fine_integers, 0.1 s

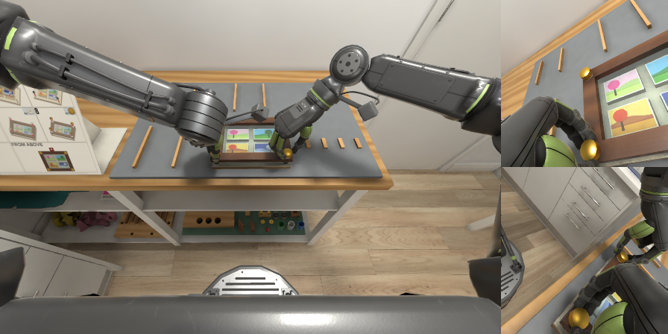R 424 -100 72, -1 -1 -100, -30 95 0, 19, tips 14 29 124, 23 63 125, 6 63 125, -10 43 56, -22 42 51. L 422 93 71, -1 1 -100, -94 -33 1, 18, tips 13 -30 124, 24 -64 126, 6 -62 125, -10 -43 56, -22 -42 51. Base. Head 0 54. Camera 96 0 455, 59 0 -81, 0 -100 0
42446,-10013,7156,4826,-30942,75,1908,1417,2925,12442,2344,6331,12503,557,6335,12540,-1027,4311,5603,-2202,4223,5119,42164,9345,7056,-25558,18199,243,1811,1330,-2980,12443,2426,-6361,12613,558,-6222,12480,-981,-4307,5606,-2222,-4162,5135,0,0,0,-25,9422

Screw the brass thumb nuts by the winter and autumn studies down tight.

42382,-10019,7128,4807,-30943,62,525,1467,2966,12442,2343,6327,12502,557,6335,12540,-1061,4265,5561,-2145,4174,5161,42142,9246,7074,-25535,18245,240,428,1337,-3038,12391,2418,-6311,12573,561,-6273,12478,-988,-4324,5584,-2167,-4172,5201,6,-2,1,-1,9415
